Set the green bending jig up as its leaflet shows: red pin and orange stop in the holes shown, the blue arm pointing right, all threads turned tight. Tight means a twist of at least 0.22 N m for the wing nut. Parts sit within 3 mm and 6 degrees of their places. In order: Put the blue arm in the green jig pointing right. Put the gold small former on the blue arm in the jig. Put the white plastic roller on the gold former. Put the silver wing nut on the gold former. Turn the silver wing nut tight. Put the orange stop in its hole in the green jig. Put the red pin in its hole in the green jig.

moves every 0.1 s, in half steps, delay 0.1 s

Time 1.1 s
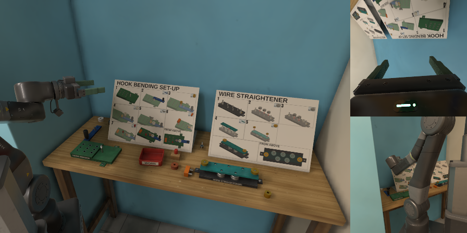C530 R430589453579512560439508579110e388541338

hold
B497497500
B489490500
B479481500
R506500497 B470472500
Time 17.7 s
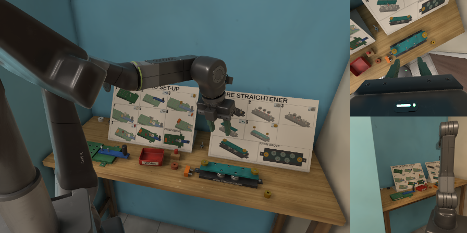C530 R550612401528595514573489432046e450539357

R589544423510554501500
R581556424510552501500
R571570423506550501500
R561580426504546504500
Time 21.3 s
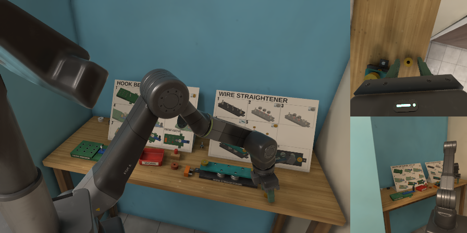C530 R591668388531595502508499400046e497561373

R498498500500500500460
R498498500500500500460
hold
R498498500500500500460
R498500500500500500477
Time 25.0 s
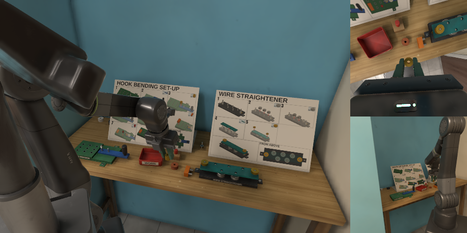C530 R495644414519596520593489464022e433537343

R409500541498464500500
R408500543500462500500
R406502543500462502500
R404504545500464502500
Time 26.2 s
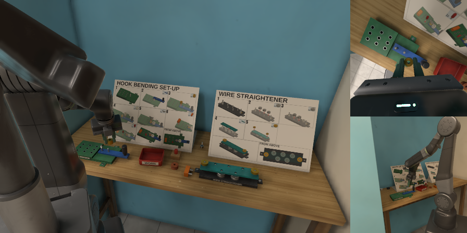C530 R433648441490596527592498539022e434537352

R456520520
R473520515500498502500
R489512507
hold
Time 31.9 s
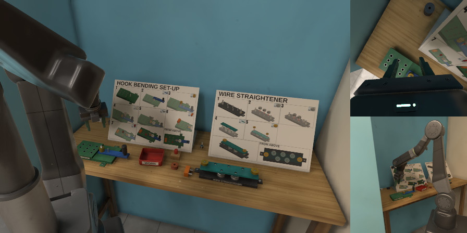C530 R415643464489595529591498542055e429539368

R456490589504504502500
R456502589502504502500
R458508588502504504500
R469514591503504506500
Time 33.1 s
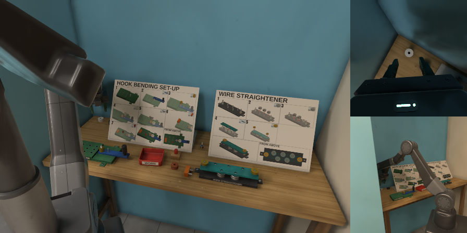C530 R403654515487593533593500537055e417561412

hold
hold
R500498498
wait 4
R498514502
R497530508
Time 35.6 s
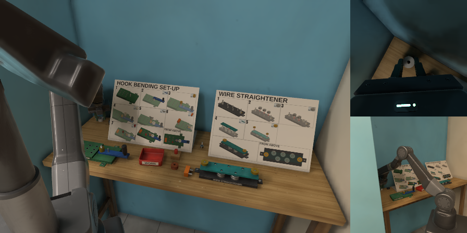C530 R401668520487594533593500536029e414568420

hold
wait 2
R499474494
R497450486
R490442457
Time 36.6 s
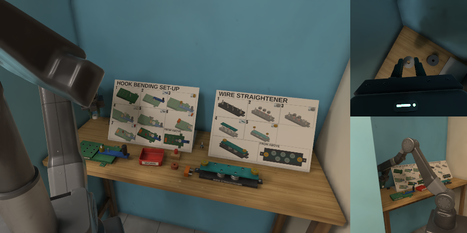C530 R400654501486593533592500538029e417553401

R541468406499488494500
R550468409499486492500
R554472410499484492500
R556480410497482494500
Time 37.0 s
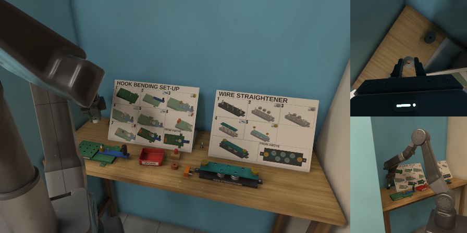C530 R409648483487594532588496546029e423546387

R555488408498482496500
R553496406498482500500
R553502408498482504500
R550512413499484506500
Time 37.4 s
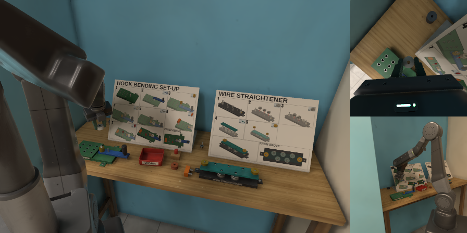C530 R420646463484594530581496558029e430540370

R546518419499486508500
R540524432499488506500
R531528449498492502500
R519532468
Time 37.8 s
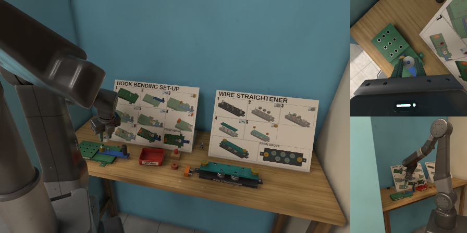C530 R431651446476593527575500566029e434538358

R508528483500498500500
R503516492
hold
hold
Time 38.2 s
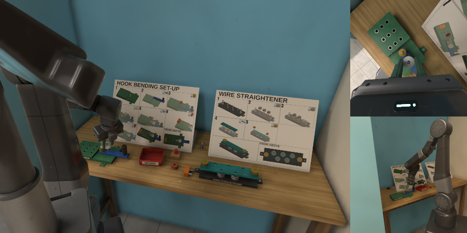C530 R432655443476593527574500567029e435538359

hold
R500500500
hold
R498504500500502500500
R498508500
R498510500
R500510500
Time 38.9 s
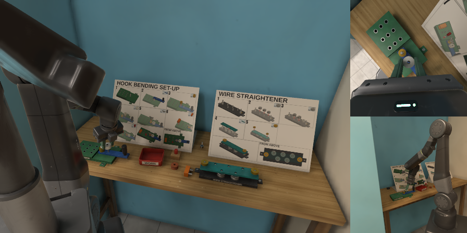C530 R432657443476593527575500567029e434538360

R500508500
R500508500
R500508498
R500510498
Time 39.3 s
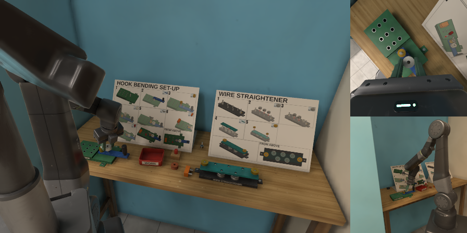C530 R432659444476593527575500567029e434538363

R500510500
R500508500
R500508500
R500508498
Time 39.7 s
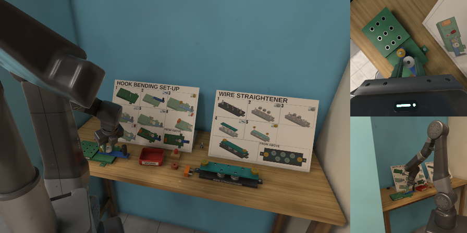C530 R432661444476593527575500567029e434539365

R500508498
R500508498
R498506500
hold
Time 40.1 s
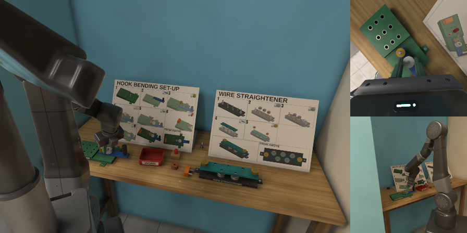C530 R432663444476593527575500567029e434539366

R500500498
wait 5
R498500500498500500511
hold
hold
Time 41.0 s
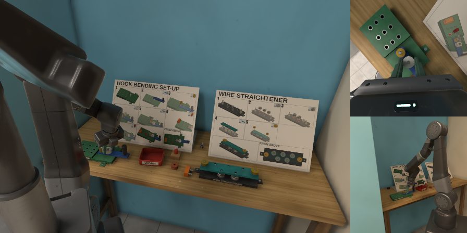C530 R432663444476593526575501567029e434539366

hold
hold
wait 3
R502474498
R506448497502500498490
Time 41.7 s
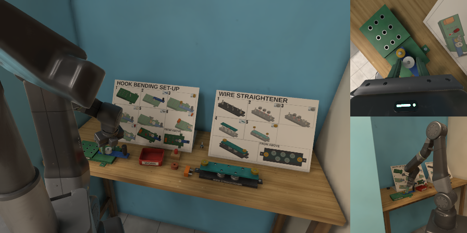C530 R432663444476593526575501567040e434539366

R526430498502506496500
R546422500499512494500
R565422504499518488500
R577430505500522482500
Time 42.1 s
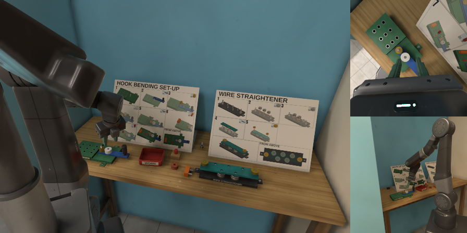C530 R439646444481594528579498562030e435537351

R589444506500526480500
R597456505498528478500
R601468506496530480500
R605478506496530484500
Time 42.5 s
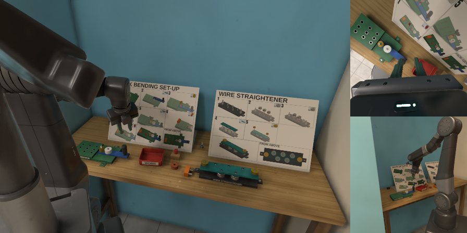C530 R456635444498596529587487548030e435537348

R607486506499530490500
R607490506501532494500
R607494506502532498500
R607500506502532500500
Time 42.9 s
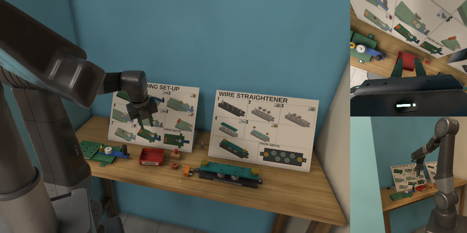C530 R480631446512596527594481527030e437537354

R605504506506530501500
R603506506511528505500
R603512508515526509500
R599522511521526510500
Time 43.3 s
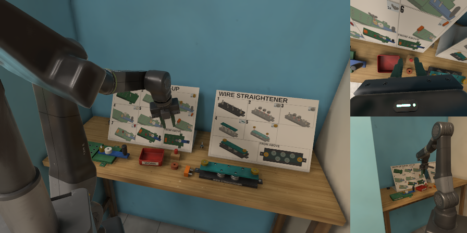C530 R506632447515595529599484501030e445539365

R591532509525524510500
R583540510527520509500
R573552511525518508500
R563560512523516506500
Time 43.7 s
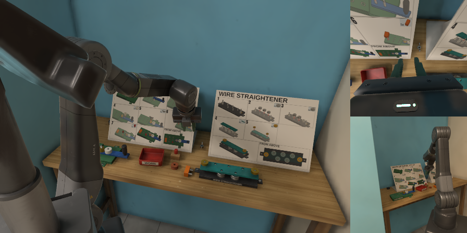C530 R526640450513589544598494483030e457543373

R548558514517514504500
R536550515510510503500
R520540516
R509530513502502500500
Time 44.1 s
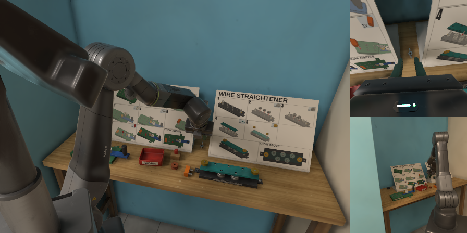C530 R535651453514584552597500474030e465546379

R503514508
R500502502
hold
hold
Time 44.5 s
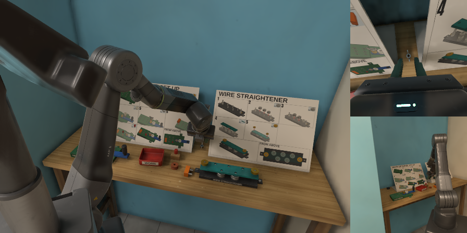C530 R537655455515584552596500473030e468548381

hold
hold
hold
R496498500
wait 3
R503514506
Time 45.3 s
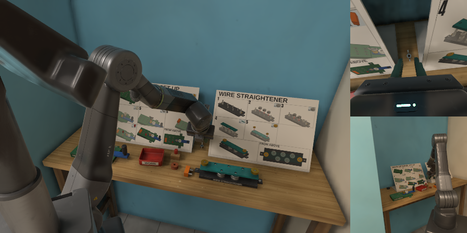C530 R537655455515584552596500473030e468548381

R505530514
R504538520
R504534520
R504530518
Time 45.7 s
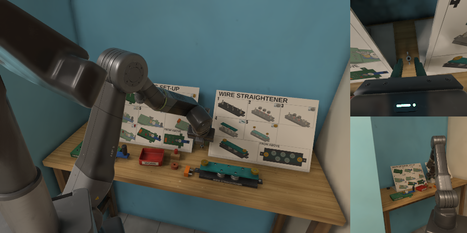C530 R538662458515584552596500473030e471551385

R504524516
R501518512
R501512508
R498506504
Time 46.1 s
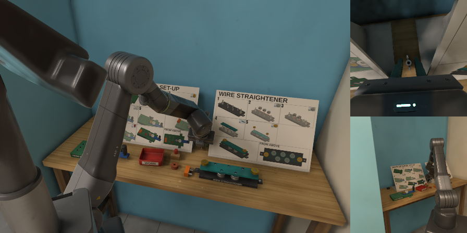C530 R539667462515584552596500473030e474554390

hold
R498498498
R500498498502500500470
hold
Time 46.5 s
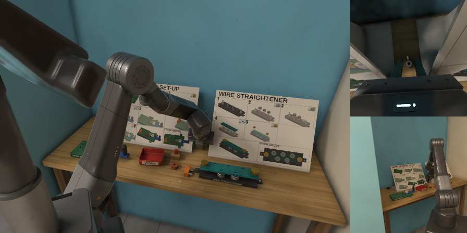C530 R539668462515584553596500473030e474554391

hold
hold
hold
hold
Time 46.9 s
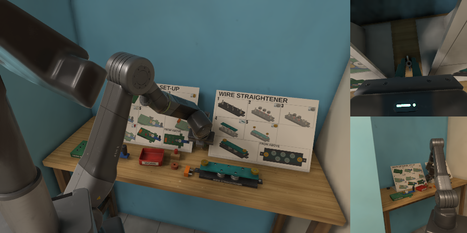C530 R539668462515584553596500473015e474554391

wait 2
R498474496
R495450486
R483442453
R469448427498498498500
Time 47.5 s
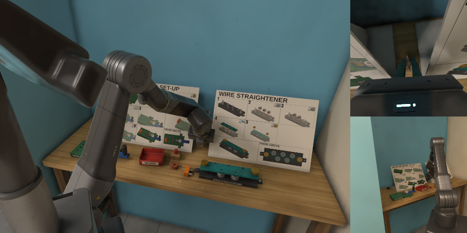C530 R538661459515584553596500473015e470550384

R435458428490486497500
R401468447479474494500
R384474469471464489500
R386476483466456485500
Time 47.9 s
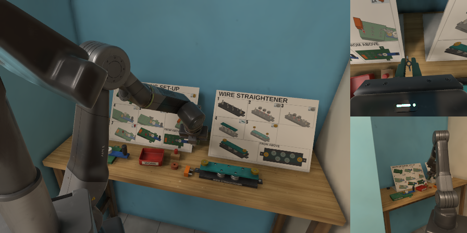C530 R525653447512587548598495483015e459543375

R391476492466452483500
R395478496470450481500
R398482500478448478500
R398482502486446479500
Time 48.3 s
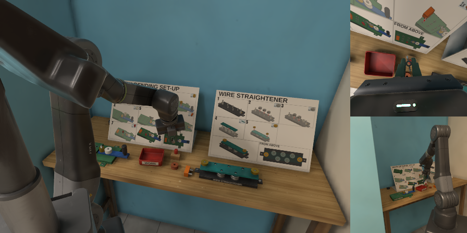C530 R498647444512595528595481526015e444539366

R394486502491442485500
R394490502493442493500
R394494504494442503500
R392496504495442513500
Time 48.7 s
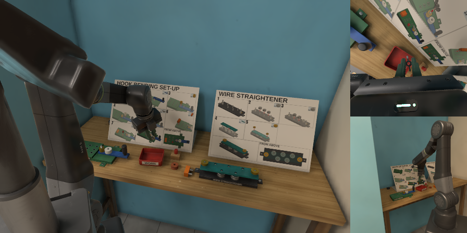C530 R475645445510596526573475564015e438538358

R394500502496444522500
R398502500495446531500
R400504500493450537500
R400506502494452539500
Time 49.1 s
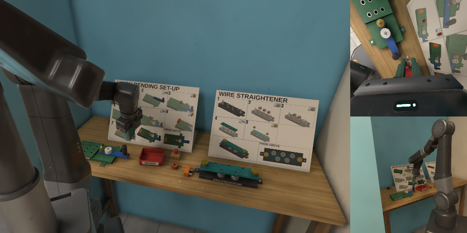C530 R453645445483596521543488589015e437538360

R400508502494454541500
R401510499496460541500
R414516500499468532500
R432520501502476522500
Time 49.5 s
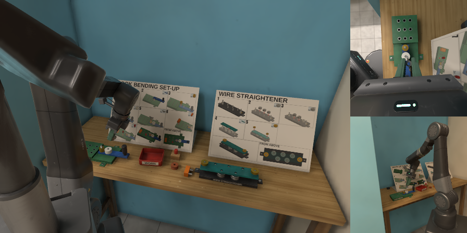C530 R431647445453588507514500599015e438540370

R454522500501488512500
R474522500500496504500
R488516499
hold
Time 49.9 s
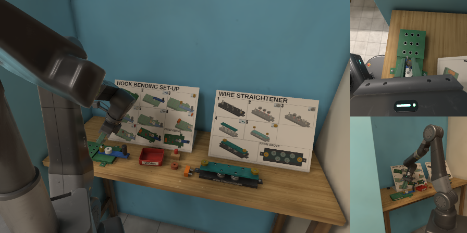C530 R423652445446584503505500600015e437541375

hold
hold
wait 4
R502502498
R502504498500502502500
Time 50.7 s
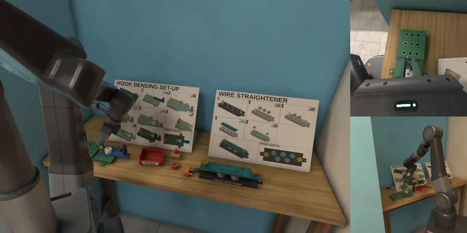C530 R423653445446584503505500600015e437541375

R502508498
R502508498
R500508498
R498508498
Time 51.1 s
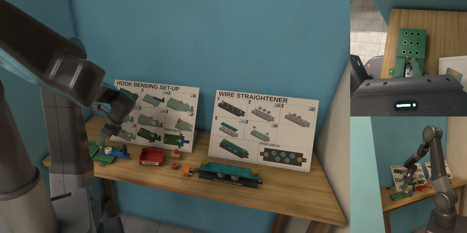C530 R423654445445584504506500600015e437541377

R500510500
R500510500
R500506498
hold
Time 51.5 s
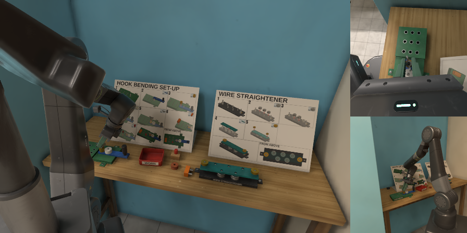C530 R423656445445584503506500600015e437542378

R500500500
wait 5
R500500500500500500540
R500500500500500500540
R500500500500500500540
R500500500500500498540
R500500500500500498540
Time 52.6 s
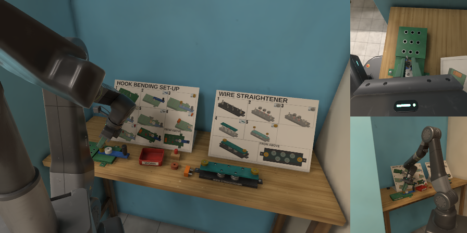C530 R423657445446584503506500600031e437542378

R500498498500500500526
hold
hold
R500500498502490498500
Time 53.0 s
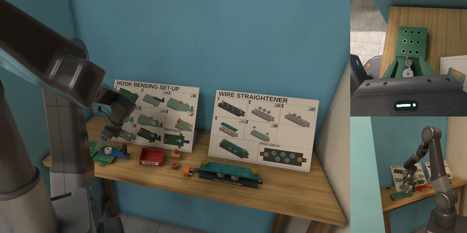C530 R423656445445584503506500600057e437542378

R500500496501470494500
R500500496501452486500
R502500498504444478500
R502500498509438473500
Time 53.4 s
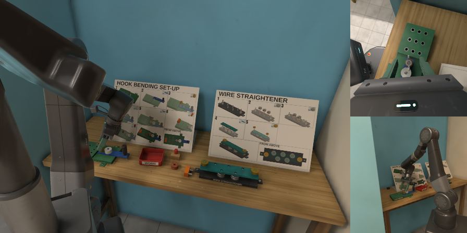C530 R424657445456589488474500597057e435543382

R504502498513432471500
R504502498519428470500
R504500498523428472500
R502500500526428475500
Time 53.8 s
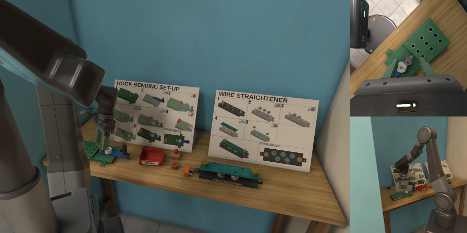C530 R424657445485598485428499569057e430542380

R502500502526428481500
R502500502523432488500
R502498500517436492500
R500500500512442497500
